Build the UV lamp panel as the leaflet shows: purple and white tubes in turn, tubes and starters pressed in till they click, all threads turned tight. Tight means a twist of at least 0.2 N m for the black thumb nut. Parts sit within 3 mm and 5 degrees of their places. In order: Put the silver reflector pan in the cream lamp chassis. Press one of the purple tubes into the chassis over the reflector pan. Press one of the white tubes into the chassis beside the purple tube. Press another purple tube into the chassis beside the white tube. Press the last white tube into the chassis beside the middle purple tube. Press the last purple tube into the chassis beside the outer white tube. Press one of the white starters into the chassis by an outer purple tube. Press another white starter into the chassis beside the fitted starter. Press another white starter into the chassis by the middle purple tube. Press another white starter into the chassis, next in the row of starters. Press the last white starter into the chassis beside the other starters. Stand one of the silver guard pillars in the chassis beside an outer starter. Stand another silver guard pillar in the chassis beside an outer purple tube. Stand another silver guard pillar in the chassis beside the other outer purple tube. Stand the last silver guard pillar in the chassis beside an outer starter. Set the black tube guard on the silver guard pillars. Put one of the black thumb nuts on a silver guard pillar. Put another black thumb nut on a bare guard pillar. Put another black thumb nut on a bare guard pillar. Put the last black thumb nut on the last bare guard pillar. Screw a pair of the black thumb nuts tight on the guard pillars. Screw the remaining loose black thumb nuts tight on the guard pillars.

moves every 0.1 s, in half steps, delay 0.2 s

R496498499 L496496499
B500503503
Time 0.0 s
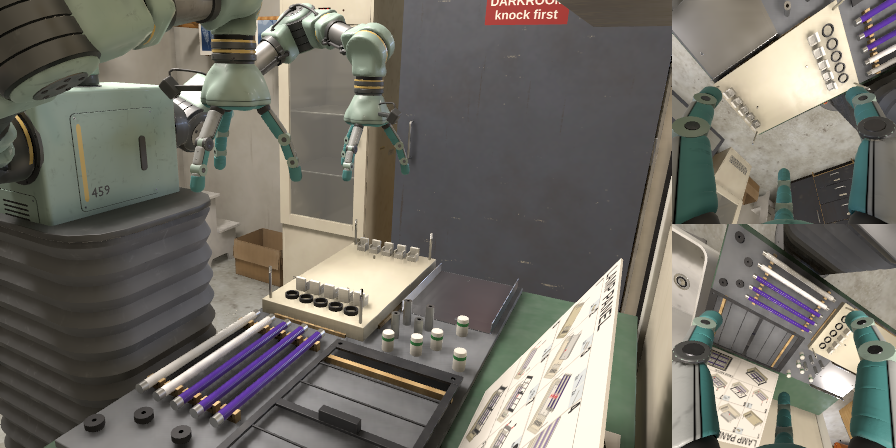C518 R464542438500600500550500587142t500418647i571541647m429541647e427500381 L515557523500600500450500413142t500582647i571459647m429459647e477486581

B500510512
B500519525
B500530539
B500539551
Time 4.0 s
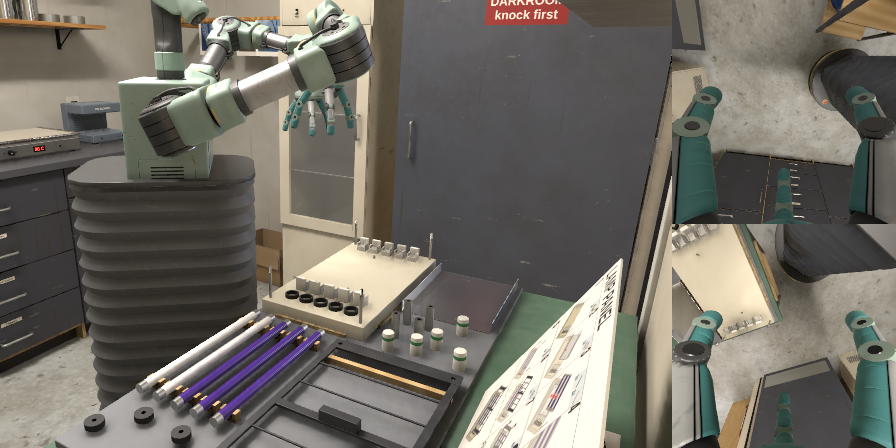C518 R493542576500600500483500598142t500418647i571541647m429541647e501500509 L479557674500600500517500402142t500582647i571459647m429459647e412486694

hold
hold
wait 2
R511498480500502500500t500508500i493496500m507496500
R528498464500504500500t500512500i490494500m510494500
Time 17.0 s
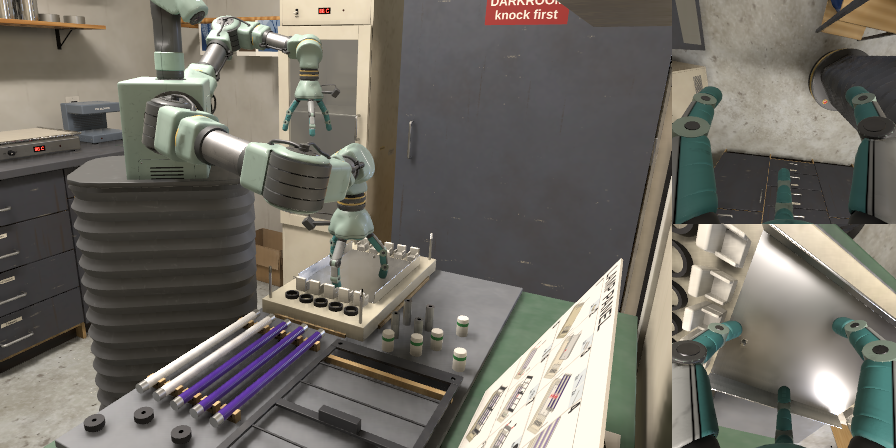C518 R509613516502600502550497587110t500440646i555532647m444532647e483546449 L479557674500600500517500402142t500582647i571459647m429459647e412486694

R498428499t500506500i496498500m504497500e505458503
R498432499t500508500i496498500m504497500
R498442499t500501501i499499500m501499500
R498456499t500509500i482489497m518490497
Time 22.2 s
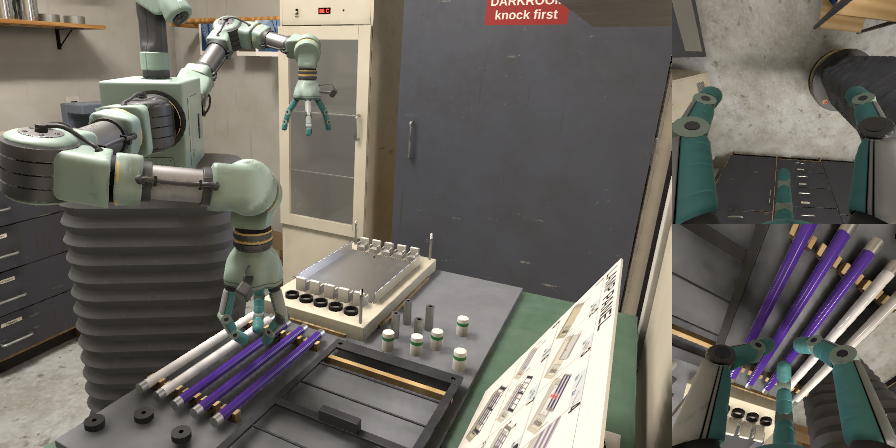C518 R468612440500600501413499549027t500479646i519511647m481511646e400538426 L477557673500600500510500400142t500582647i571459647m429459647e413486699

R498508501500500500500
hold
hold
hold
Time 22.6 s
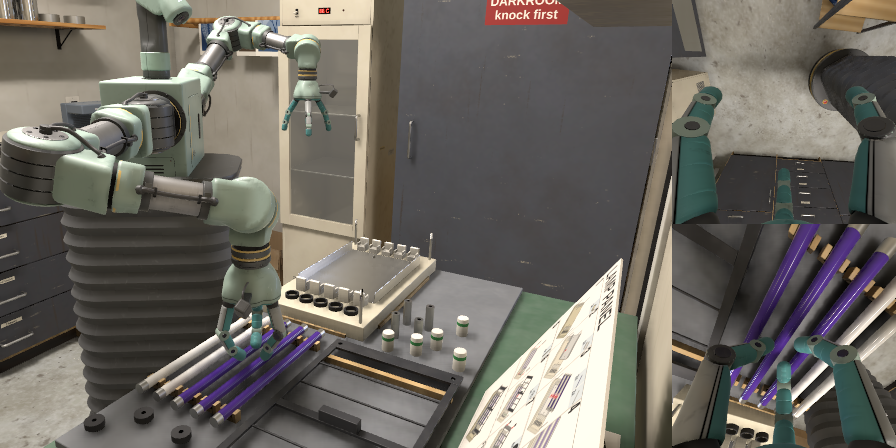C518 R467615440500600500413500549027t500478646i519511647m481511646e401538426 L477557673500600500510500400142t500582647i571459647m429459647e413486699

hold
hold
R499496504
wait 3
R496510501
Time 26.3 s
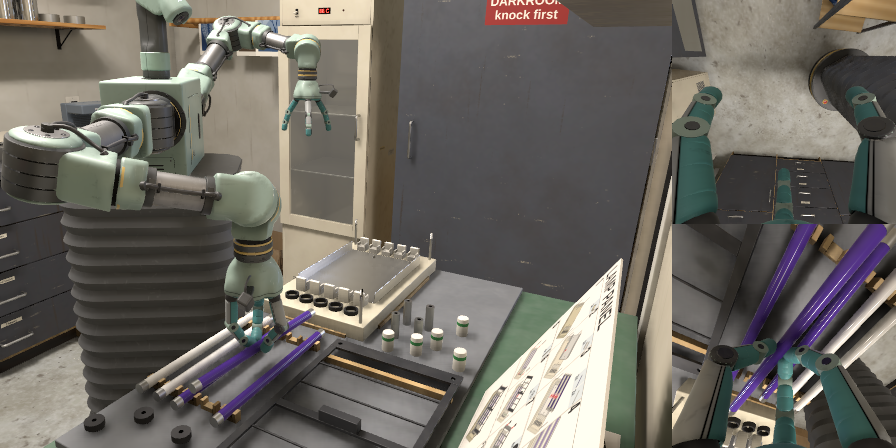C518 R469610444500600500413500549008t500482646i501507645m492506642e402538426 L477557673500600500510500400142t500582647i571459647m429459647e413486699

R543464629503500509500
R547480640506500511500
R548490644506500511500e644494530 Le502498499
R549496646506500511500
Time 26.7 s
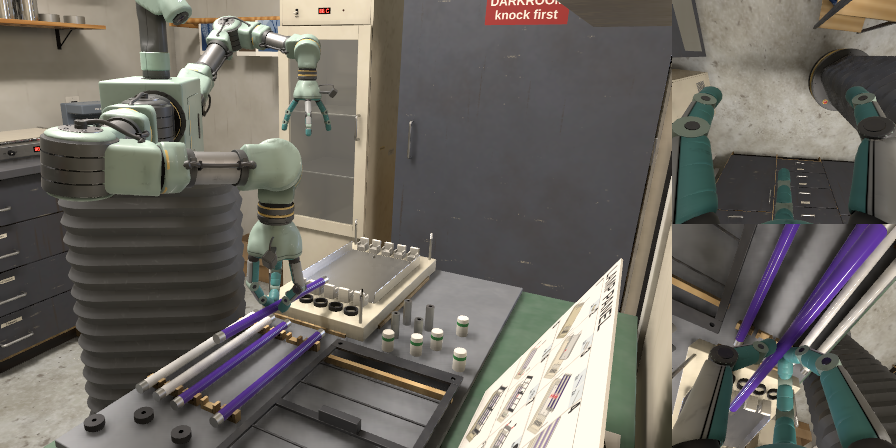C518 R477603469493600503413493549008t500482646i501507645m492506642e420537427 L478557673500600500510500400142t500582647i571459647m429459647e413486699

R549496646506500511500
R549496646506500511500
R548498644506500511500
R549498646506500511500
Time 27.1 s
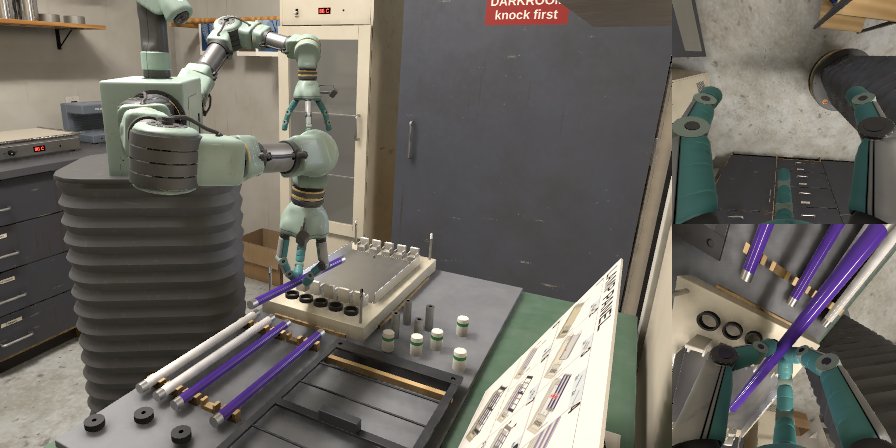C518 R485602491487599505414487549008t500482646i501507645m492506642e446536436 L477557673500600500510500400142t500582647i571459647m429459647e413486699

R548498644506500511500e628506600
R544500639505502509500
R542500627505502507500
R533504607505500507500
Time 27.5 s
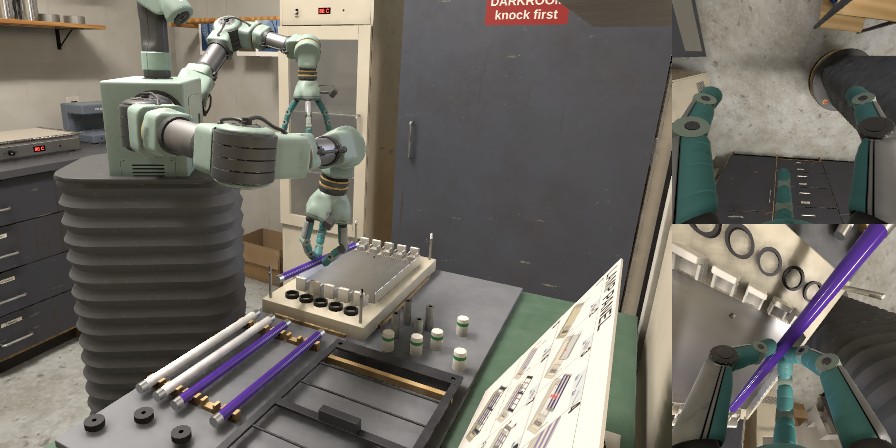C518 R494603517481598508415479548008t500482646i501507645m492506642e469537452 L478557674500600500510500400142t500582647i571459647m429459647e412486699

R528506586504500505500
R519510561
R512510540
R505506520
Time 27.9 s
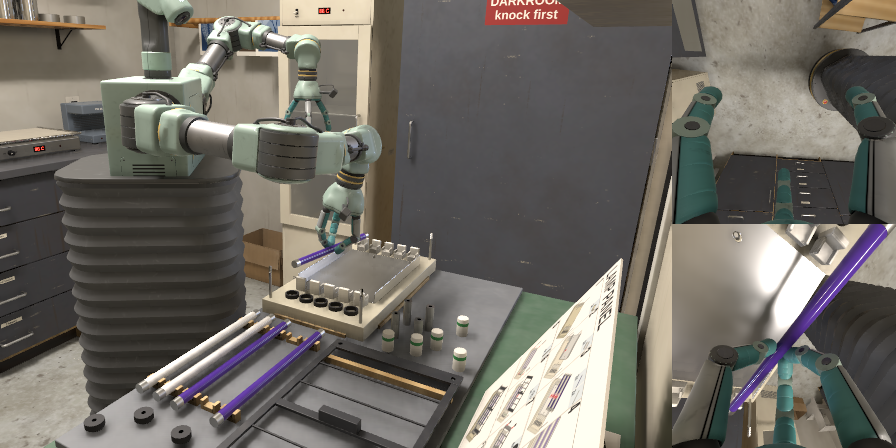C518 R499604534477597510416475548008t500482646i501507645m492506642e480540466 L477557674500600500510500400142t500582647i571459647m429459647e412486699

R500502506
hold
hold
hold
hold
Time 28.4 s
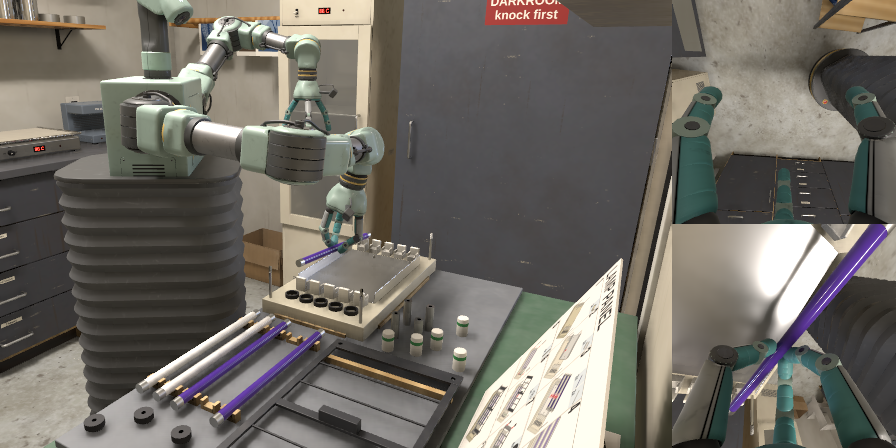C518 R500605537477597510416475548008t500482646i501507645m492506642e482541469 L477557674500600500510500400142t500582647i571459647m429459647e412486699

R497498497i472476469
hold
hold
R499498496
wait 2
R497498499
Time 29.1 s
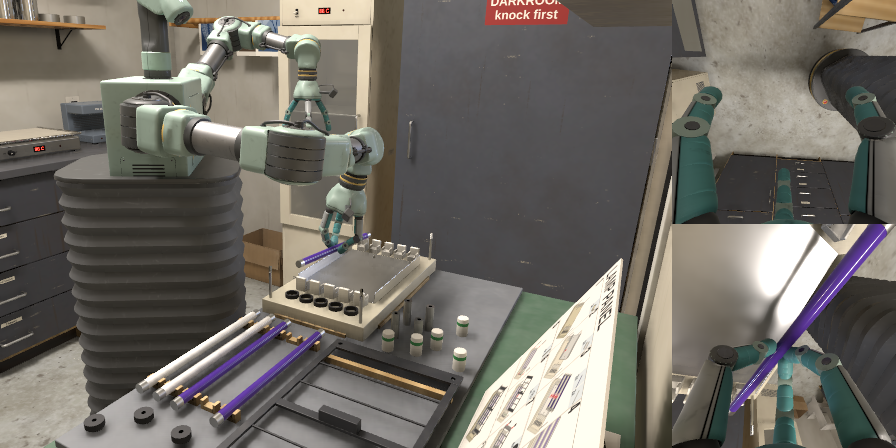C518 R500605537477597510416475548008t500482646i501507645m492506642e481541468 L477557674500600500510500400142t500582647i571459647m429459647e412486699

R497502497500494500500
R496506495500490500500
R495510493500486500500
R496510495
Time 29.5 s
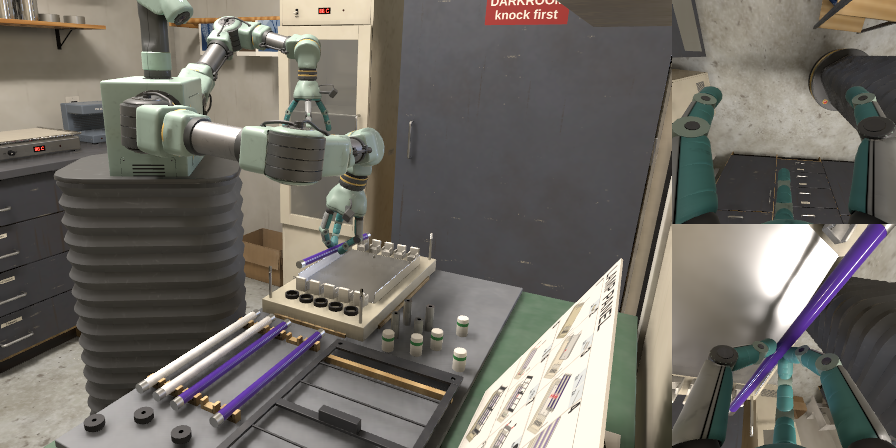C518 R500606536477597509415475546008t500482646i501507645m492506642e481541468 L477557674500600500510500400142t500582647i571459647m429459647e412486699

R499510498498496501500
R501508502
R502506506500500500500
R499506504
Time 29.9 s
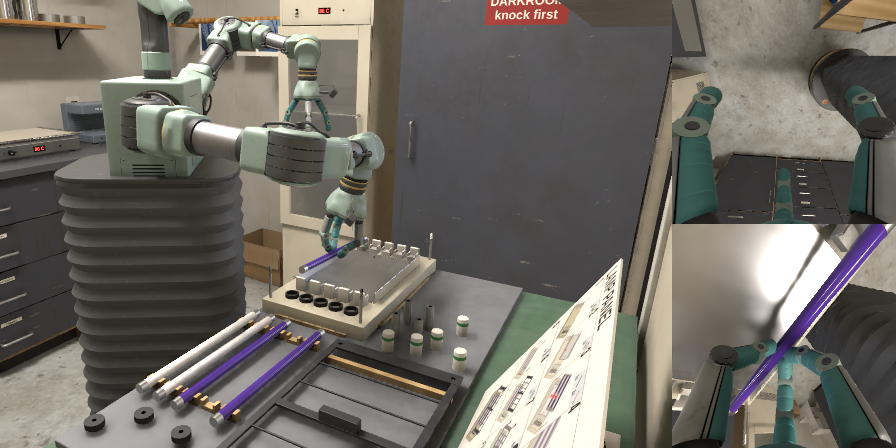C518 R500608536476597508413475543008t500482646i501507645m492506642e482542469 L477557674500600500510500400142t500582647i571459647m429459647e412486699

R499508503504500499500
R500508500505500496500
R499510498505500496500
R499510498505500496500
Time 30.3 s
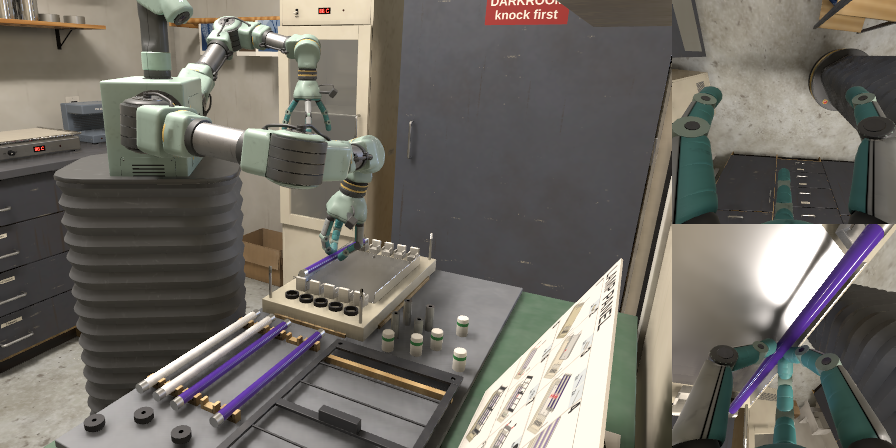C518 R500610536477597509413475542008t500482646i502507645m492506642e482543469 L477557674500600500510500400142t500582647i571459647m429459647e412486699

R497510499506500498500
R497508499
R497508499
R499510498
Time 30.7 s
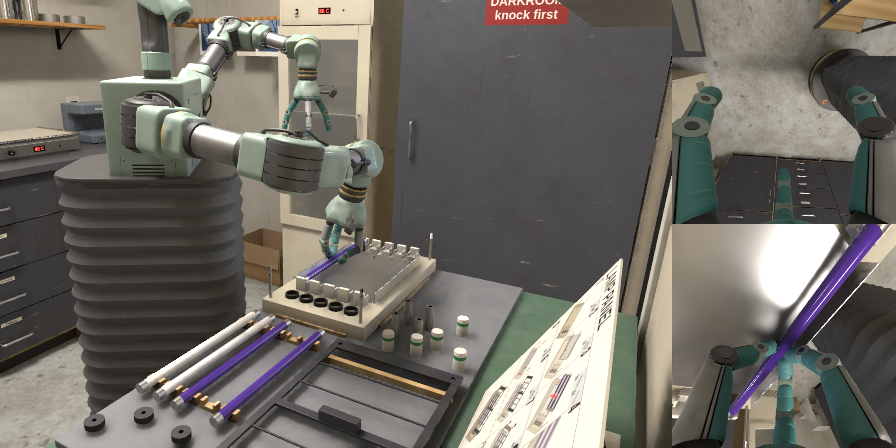C518 R500612536478597512413475542008t500482646i502507645m492507642e480545467 L477557674500600500510500400142t500582647i571459647m429459647e412486699

R499512498
R497518499
R497522499
R497526499
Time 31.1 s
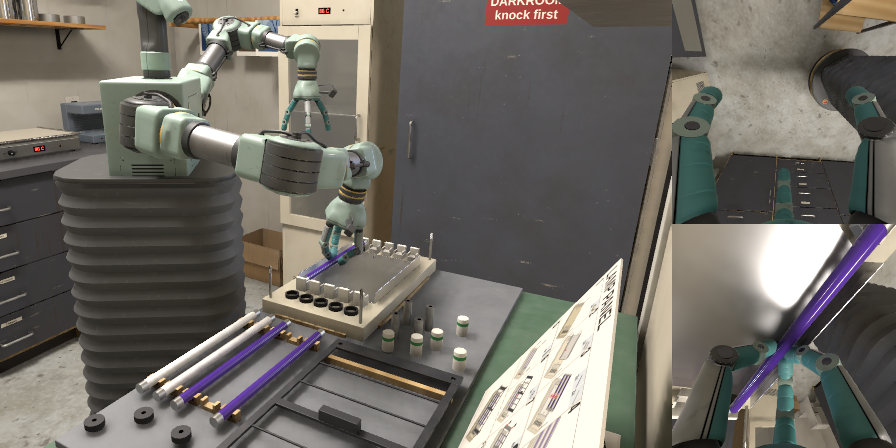C518 R500612536478597513412475541008t500482645i502507645m492507642e480545467 L477557674500600500510500400142t500582647i571459647m429459647e413486699

R497528499i471477468m526483477
R497528499
hold
R497522499
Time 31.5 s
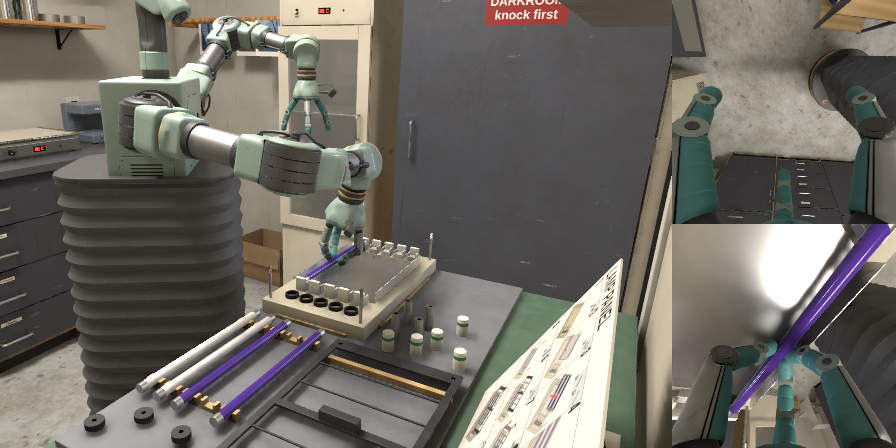C518 R500613536479597513412475541008t500483645i501508644m492507642e480546467 L477557674500600500510500400142t500582647i571459647m429459647e413486699

R497518499
R497512499
R497508499
R497504499
R497502499
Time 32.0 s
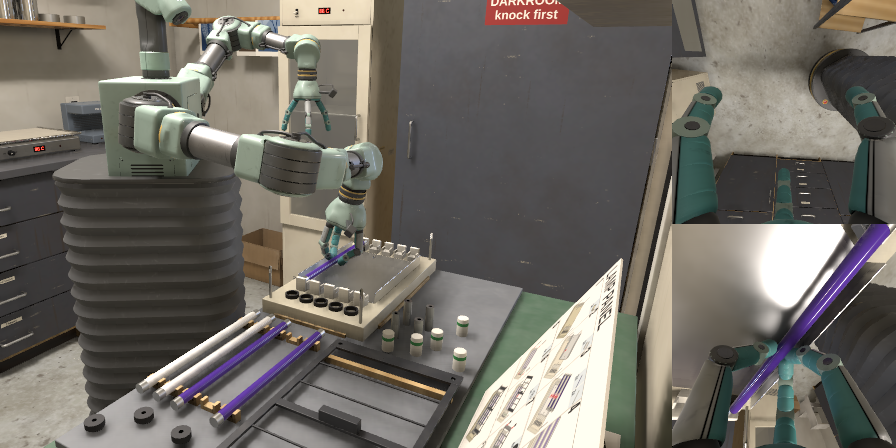C518 R500613536478597513412475541008t500483645i501508644m492507642e480546467 L477557674500600500510500400142t500582647i571459647m429459647e413486699

hold
R497502499
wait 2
Rt500518491i481484484m517488488
R498500501t500503499i496497498m503498499
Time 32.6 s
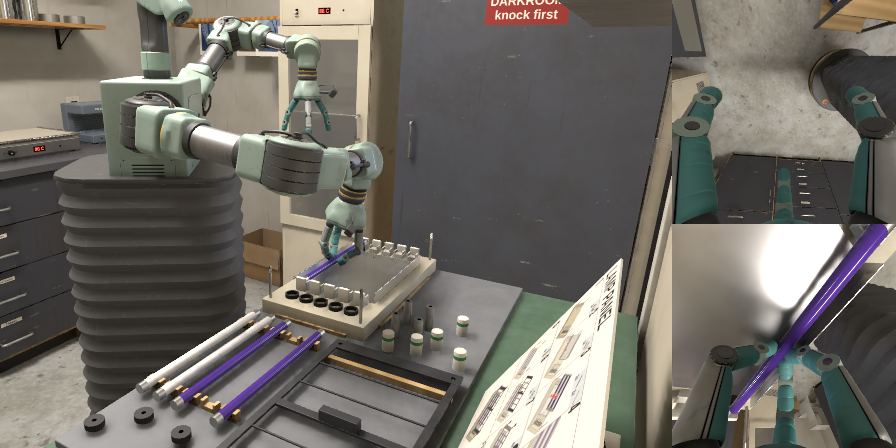C518 R500612536478597512412475541008t500483645i501508644m492507642e480545467 L477557674500600500510500400142t500582647i571459647m429459647e412486699

Rt500499500i501500500m499500500
R497498499t500498499i502501499m498501500
R497488497t500497499i502501499m497501500
R494474494m499500500
R486452479499500498500
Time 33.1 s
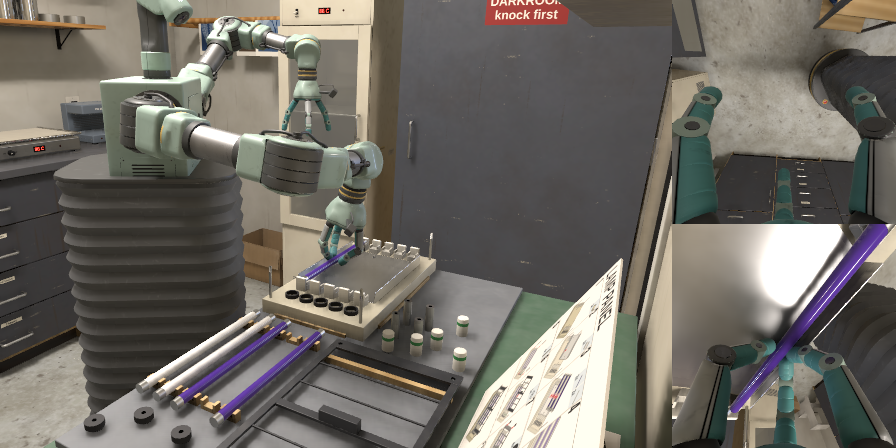C518 R500612536478597512413475542014t500480645i504510645m490509643e480545467 L477557674500600500510500400142t500582647i571459647m429459647e412486699

R475440460t500500501i510502501m497501502
R458438428498502494500i512502502m495501503
R443448403495502493500i512501502m494502503
R429464381495502491500t500500501m495501502
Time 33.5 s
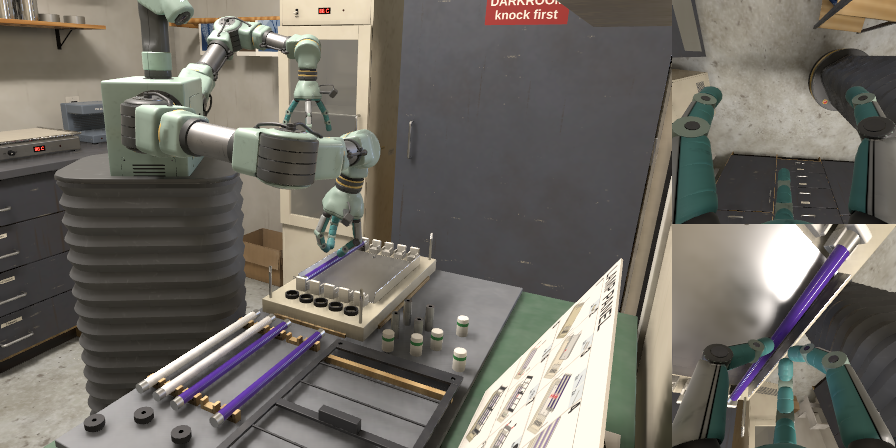C518 R497603530480597512412477542019t500478645i511511645m487509644e476540461 L477557674500600500510500400142t500582647i571459647m429459647e412486699

R425478369493502492500i504500501
R421490364493504492500i502500500m497501501
R421496364493504492500
R421498364493504492500
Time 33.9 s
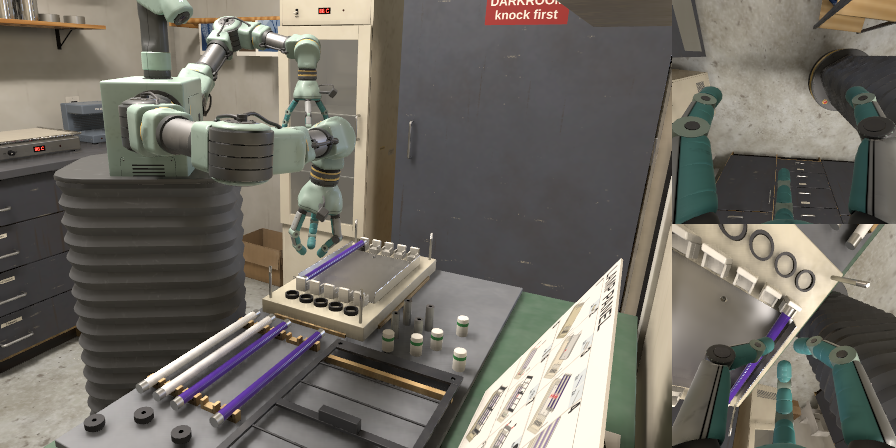C518 R484598508486599509412483544026t500478646i518511647m482510646e457536442 L477557674500600500510500400142t500582647i571459647m429459647e412486699

R422498366493502492500
R420498367492502490500
R420500367492502490500
R422504366494504489500
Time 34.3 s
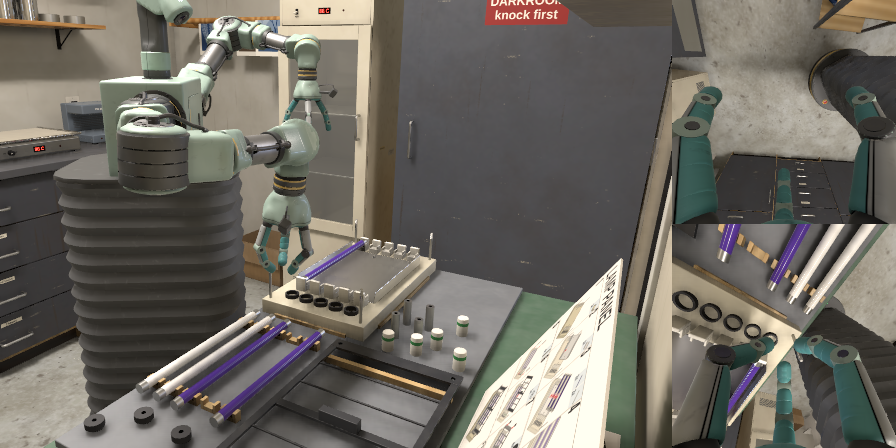C518 R471598484491599505412490546027t500478646i518511646m481511646e428536429 L477557673500600500510500400142t500582647i571459647m429459647e412486699

R425514369495504491500e332512491
R431528382493504492500e355512504
R440544400494502494500e385512510
R456554428e423508510
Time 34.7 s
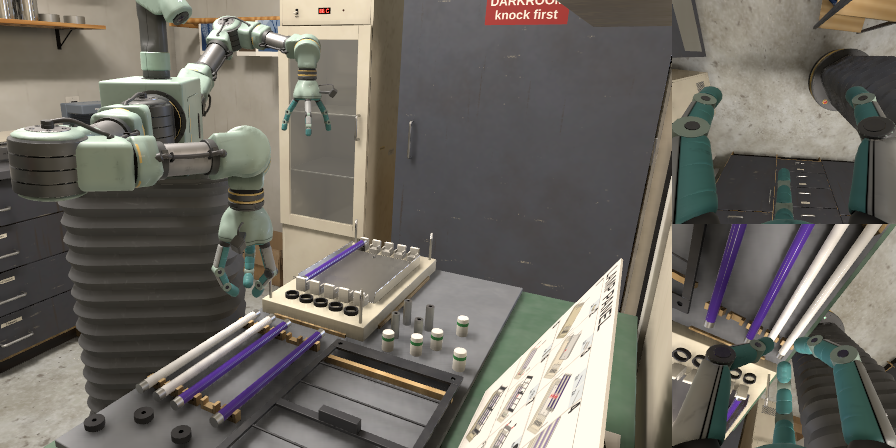C518 R456602458498600502413498549027t500478646i518511646m481511646e397538426 L477557673500600500510500400142t500582647i571459647m429459647e413486699

R470562451497500497500
R484554474
R492542488
R497522497
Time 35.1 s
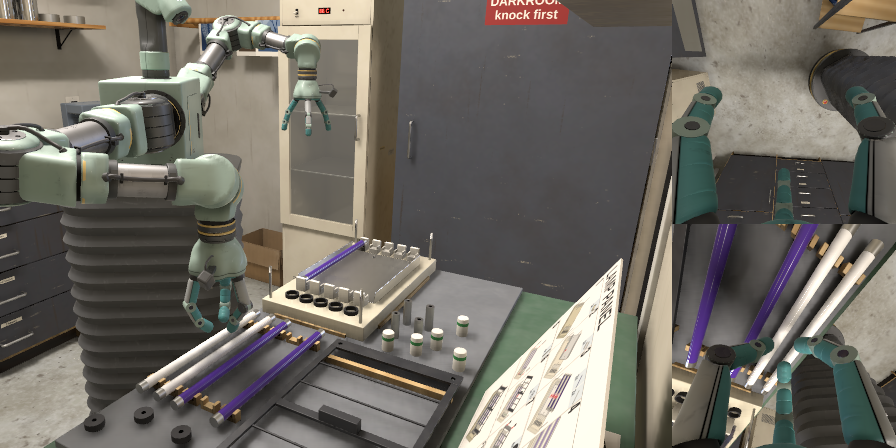C518 R452612450500600500413500549027t500478646i519511646m481511646e386539428 L477557673500600500510500400142t500582647i571459647m429459647e413486699

hold
hold
hold
hold
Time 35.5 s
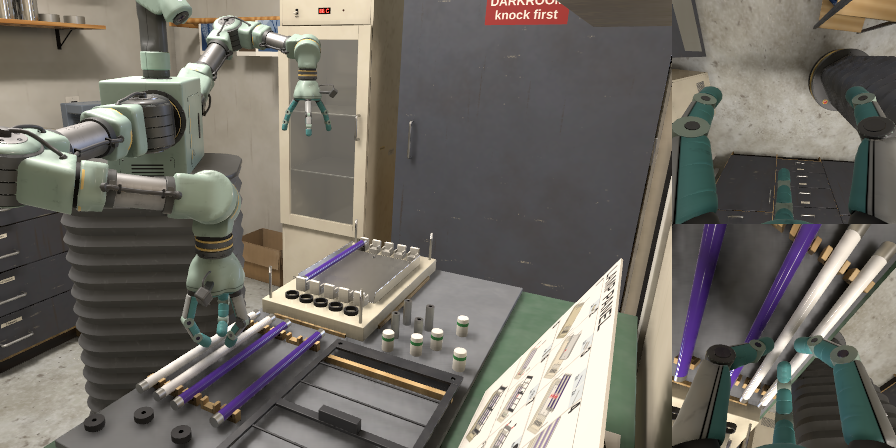C518 R451615449500600500413500549027t500478646i519511646m481511646e386540427 L477557673500600500510500400142t500582647i571459647m429459647e413486699

hold
R499496503
R499496504
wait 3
R496512501
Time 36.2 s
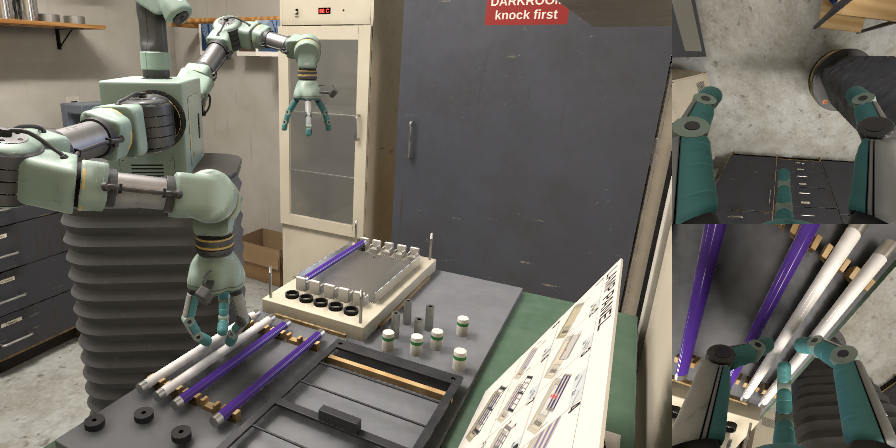C518 R452614450500600500413500549027t500478646i519511646m481511646e387540427 L477557673500600500510500400142t500582647i571459647m429459647e413486699

R494524502
R494532502
R496528501
R498518501
hold
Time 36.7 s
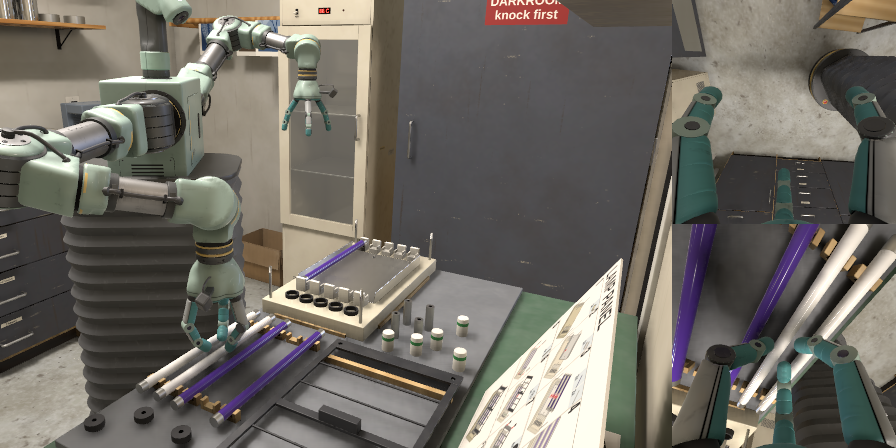C518 R451619450500600500413500549027t500478646i519511646m481511646e388540427 L477557673500600500510500400142t500582647i571459647m429459647e413486699

hold
hold
Rt500504500i497498500m503498500
Rt500505500i496497500m504497500
hold
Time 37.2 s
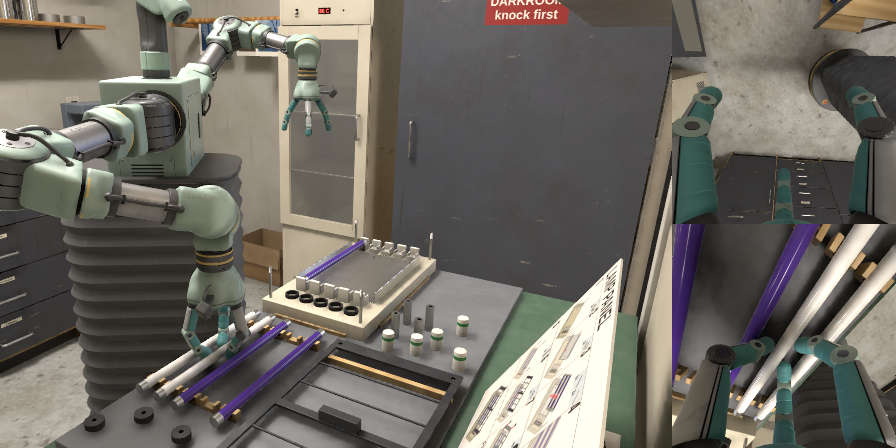C518 R451621450500600500413500549027t500479646i518511646m481511647e388540427 L477557673500600500510500400142t500582647i571459647m429459647e413486699

Rt500499500i496497500m500499500
Ri495497500
Ri495496499
Ri494496499
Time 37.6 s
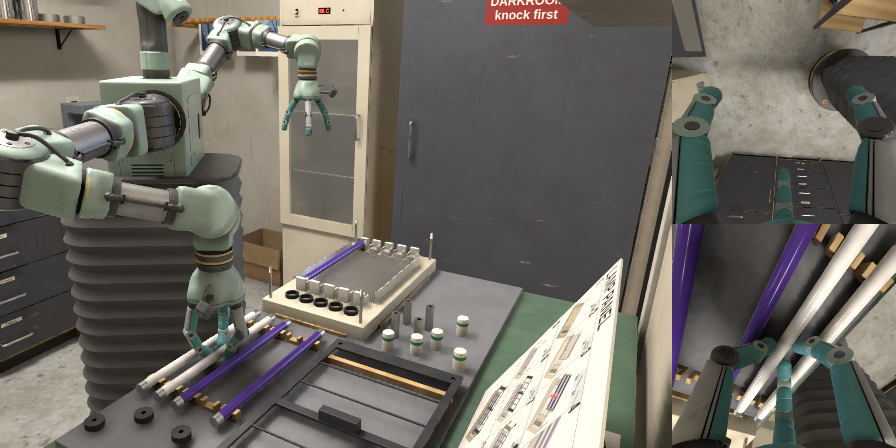C518 R451621450500600500413500549023t500480647i516510647m483510647e388540427 L477557673500600500510500400142t500582647i571459647m429459647e413486699

Ri494496499
hold
Ri494495499
Ri494495499
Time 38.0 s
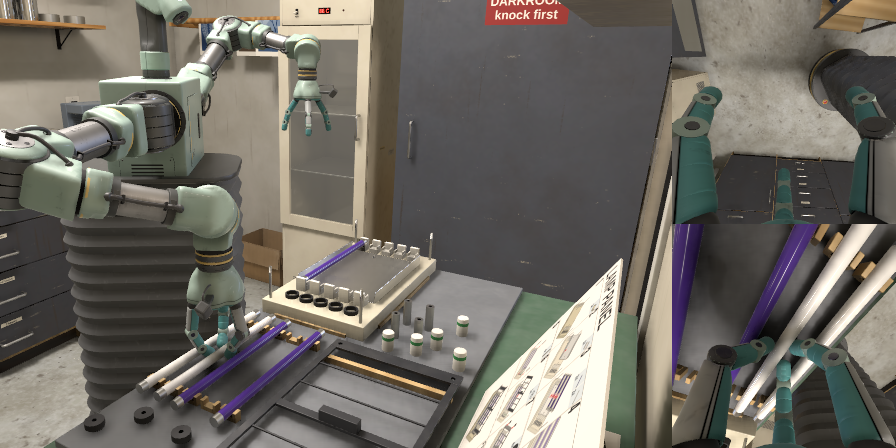C518 R451621450500600500413500549021t500479647i511508648m483509647e388540427 L477557673500600500510500400142t500582647i571459647m429459647e413486699

Ri493494499
Rt500506498i491493495m507496497
Rt500518491i477485482m522488487
Rt500529483i467478467m533482475
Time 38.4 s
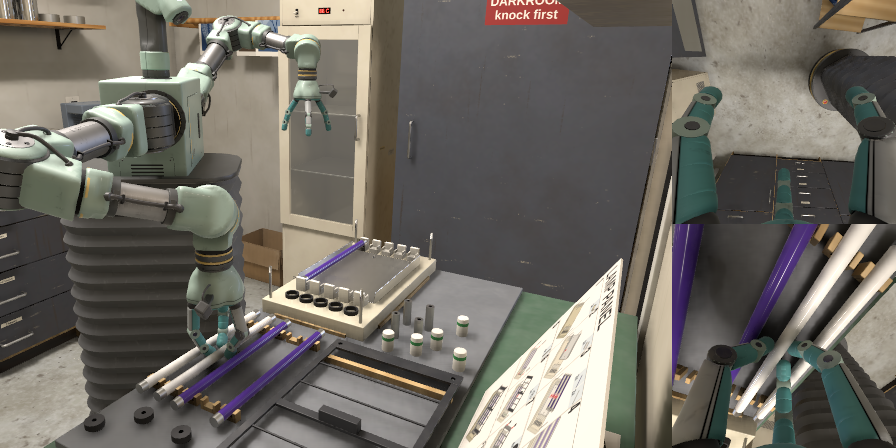C518 R451621450500600500413500549018t500479647i508507649m484509646e388540427 L477557673500600500510500400142t500582647i571459647m429459647e413486699

Rt500531480i467477464m531482473
R498494501i470477467m527483476
R498484501
R499470503t500529482
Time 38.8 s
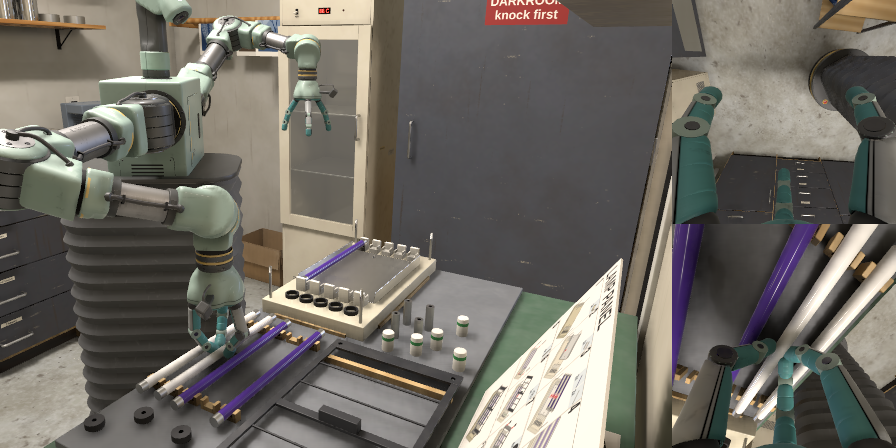C518 R451620450500600500413500549008t500482645i502507645m493507642e388540427 L477557673500600500510500400142t500582647i571459647m429459647e413486699

R504450511
R512434521e510500499
R526428544
R542434566
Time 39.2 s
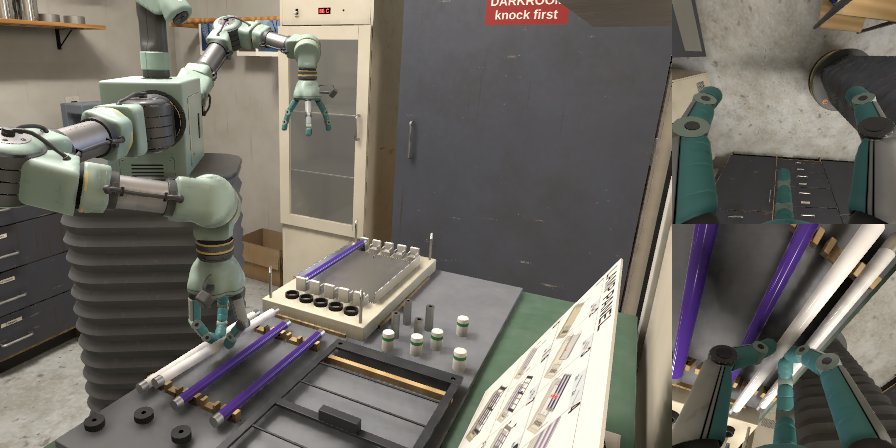C518 R452613451500600500413500549008t500482645i502507645m492507642e388539427 L477557673500600500510500400142t500582647i571459647m429459647e413486699

R559450592
R572464609
R580480620499500503500
R584488625
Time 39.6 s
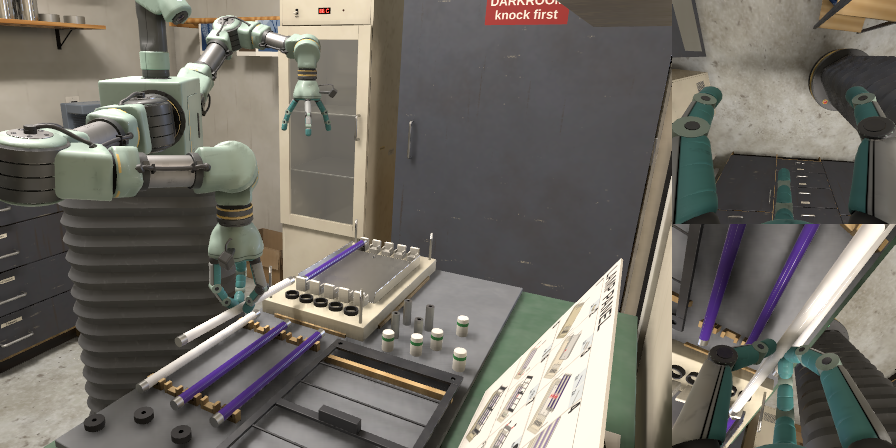C518 R462604465500600500413500549008t500482645i502507645m492507642e404538426 L477557673500600500510500400142t500582647i571459647m429459647e413486699

R584494627
R583496628
R583498628500500500500e669486572
R582498626
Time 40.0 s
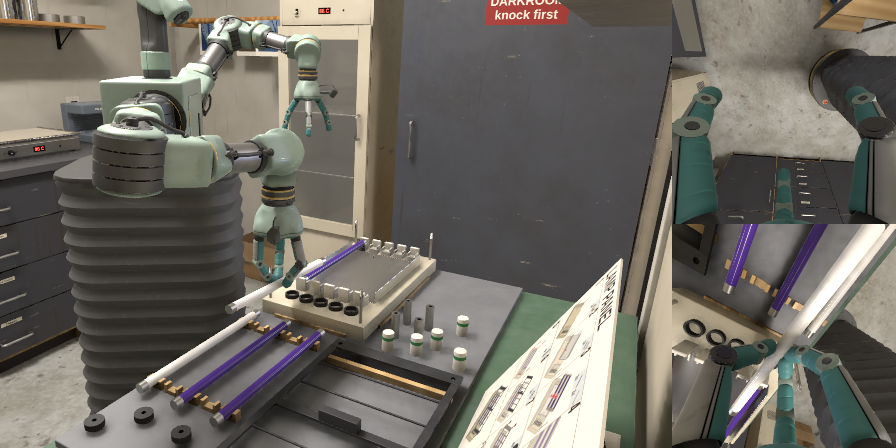C518 R477603488499600499413500549008t500482645i502507645m492507642e437536432 L478557673500600500510500400142t500582647i571459647m429459647e413486699

R582496626
R582498626
R578500621500500500500
R572502610
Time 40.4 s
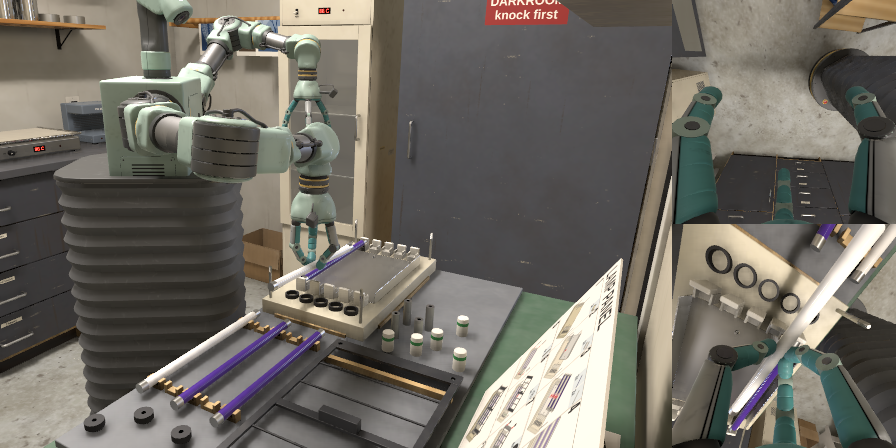C518 R492603510498600498413499549008t500482645i502507645m492507642e464535448 L477557674500600500510500400142t500582647i571459647m429459647e413486699

R560504593
R547506575
R533508552
R523510534
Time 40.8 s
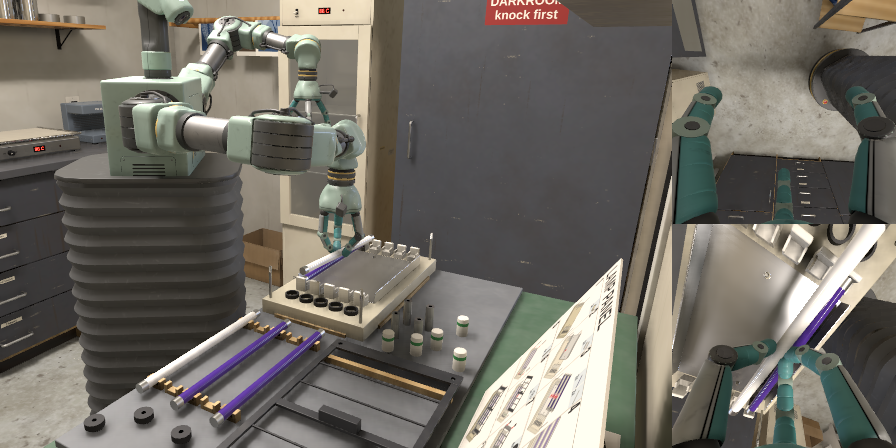C518 R504604528498600498413499549008t500482645i502507645m492506642e479536464 L478557674500600500510500400142t500582647i571459647m429459647e412486699

R512508517499500498500
hold
hold
hold
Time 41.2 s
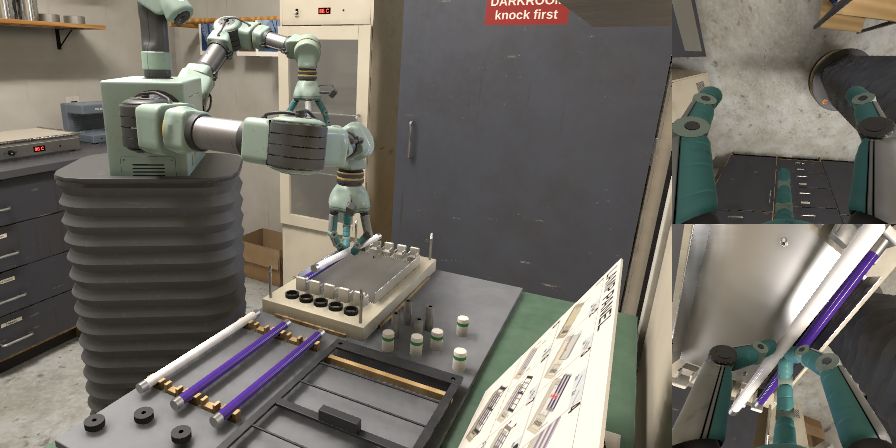C518 R507606533498600498413500549008t500482645i502507645m492506642e482537470 L477557674500600500510500400142t500582647i571459647m429459647e412486699

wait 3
R497498497
hold
hold
R497496497
hold
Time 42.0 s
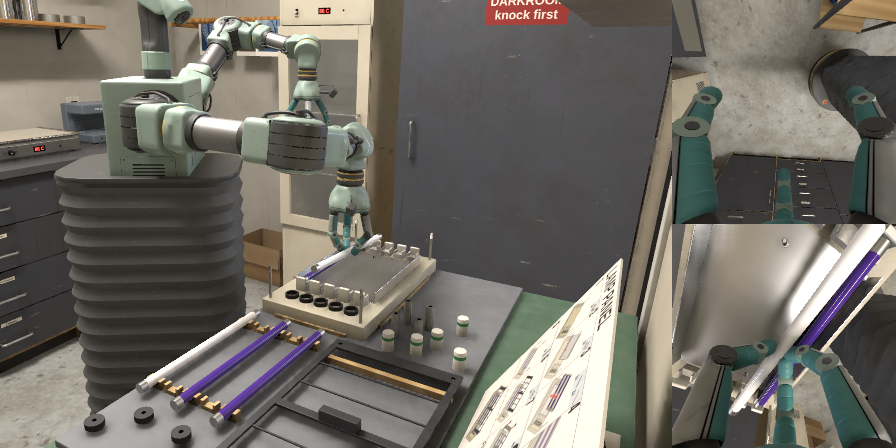C518 R507606533498600498413500549008t500482645i502507645m492506642e482537469 L477557674500600500510500400142t500582647i571459647m429459647e412486699

hold
R497498499
R497502497500496500500
R494506494498490501500
R494508494
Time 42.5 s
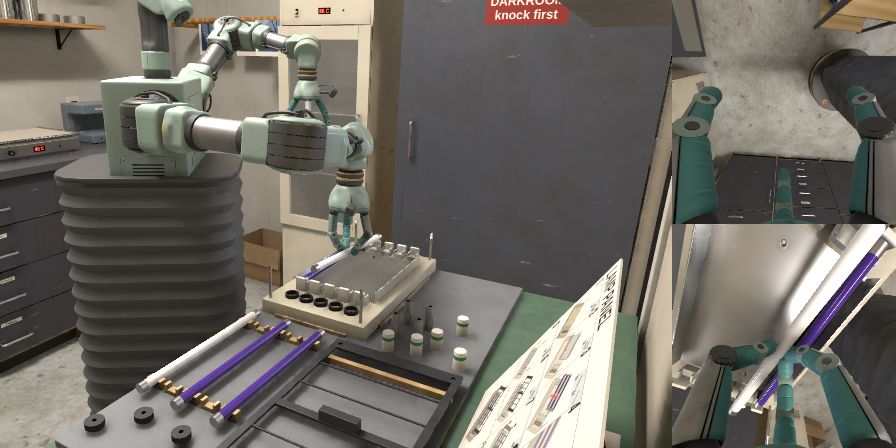C518 R507606533498600498413500549008t500482645i502507645m492506642e482537469 L477557674500600500510500400142t500582647i571459647m429459647e412486699

R497510497498494501500
R501508502
R501506504
R501506504
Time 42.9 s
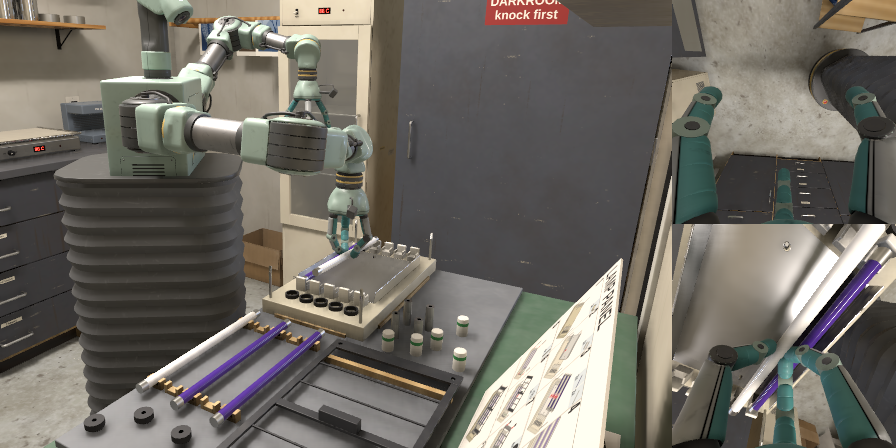C518 R507608532498600496411500545008t500482645i502507645m492506642e482538469 L477557674500600500510500400142t500582647i571459647m429459647e412486699

R498508501502500499500
R497510499504500499500
R497510497506500498500
R497510497505500496500
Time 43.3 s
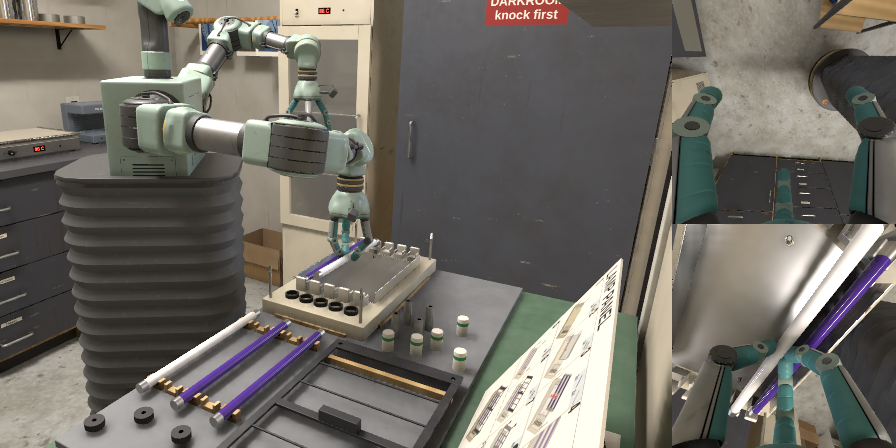C518 R507609533498600497411500545008t500482645i502507645m492506642e482539470 L477557674500600500510500400142t500582647i571459647m429459647e412486699

R497510497505500496500
R497508497
R497508499504500499500
R497508499
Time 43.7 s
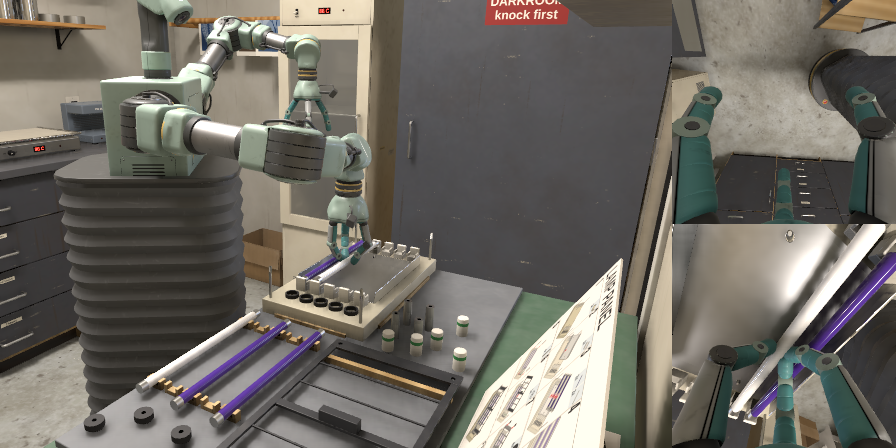C518 R507612532500600500411500545008t500482645i502507645m492506642e481541468 L477557674500600500510500400142t500582647i571459647m429459647e412486699

R497510499
R497512499
R497516499
R497520499
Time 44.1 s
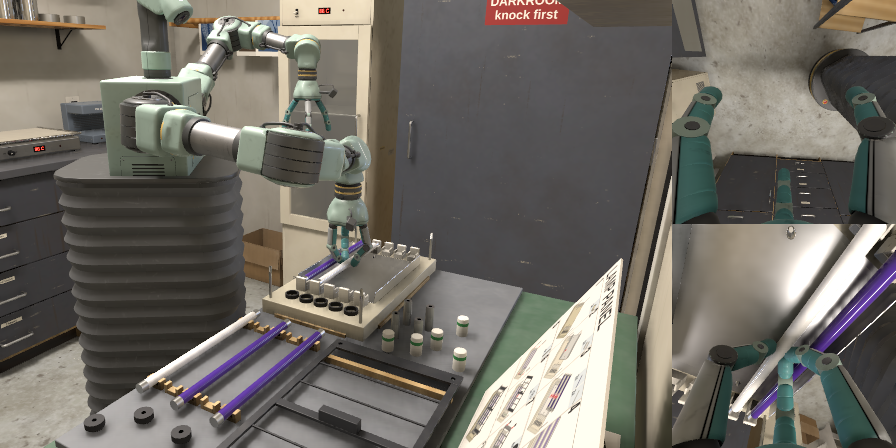C518 R507613532501600501411500545008t500482645i502507645m492506642e481542467 L477557674500600500510500400142t500582647i571459647m429459647e412486699

R497524497
R497526497
hold
R497522497
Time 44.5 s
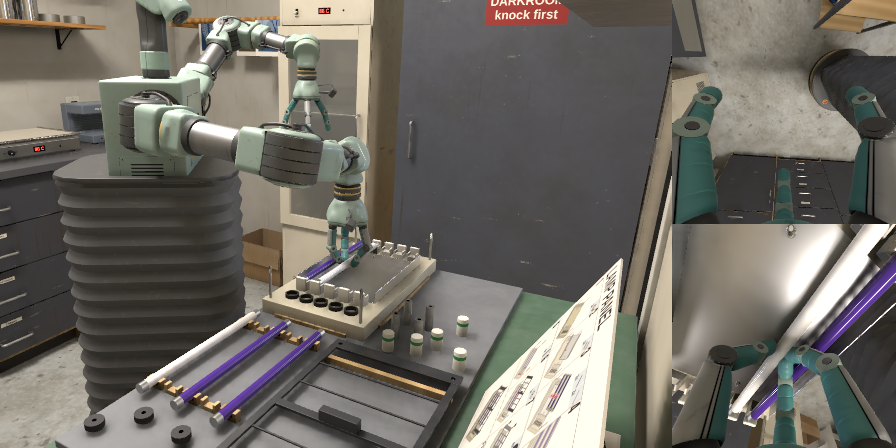C518 R507613532501600501411501545007t500482645i502507644m493506642e481542467 L477557674500600500510500400142t500582647i571459647m429459647e413486699

R497516497
R497512497
R497506497
R497502497
R497498497
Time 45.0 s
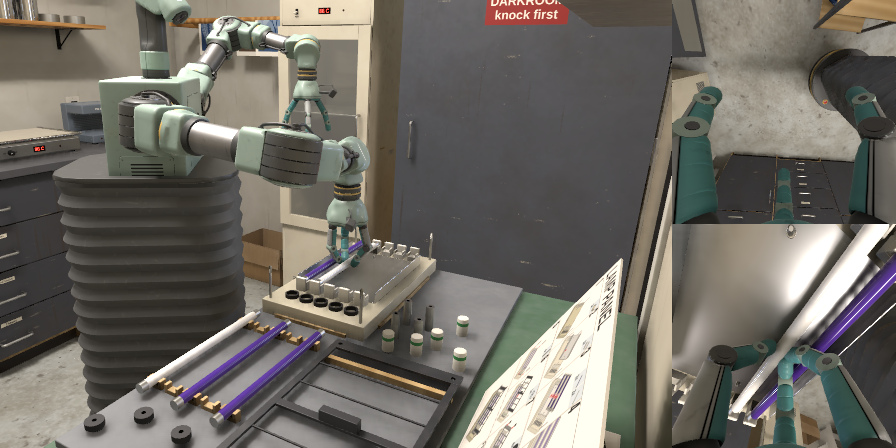C518 R507613532501600501411500545008t500482645i502507645m493506642e481542467 L477557674500600500510500400142t500582647i571459647m429459647e413486699

R497498499
hold
hold
Rt500516493i483487487m515490490
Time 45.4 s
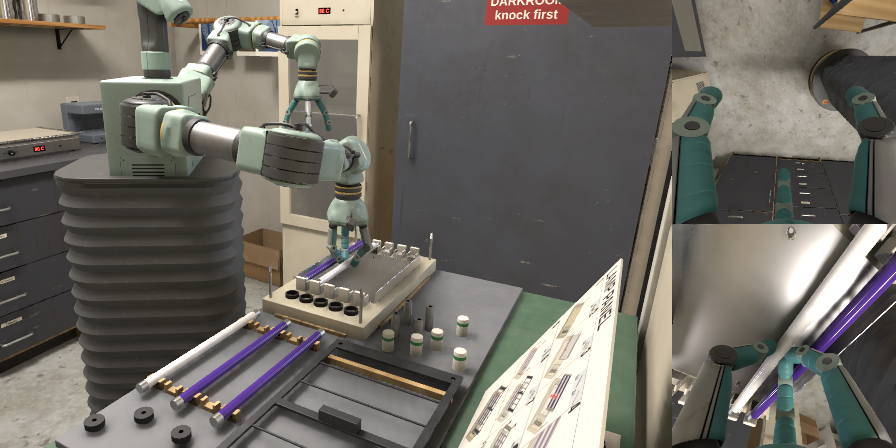C518 R507613532500600501411500545008t500482645i502507645m492507642e481542467 L477557674500600500510500400142t500582647i571459647m429459647e412486699

R497498499t500501500i499500500m501500500
R497496499t500499500i501501500m499501500
R497496499t500498499i502501499m498501500
R496488495t500497499i502501499m498501500
R492476488
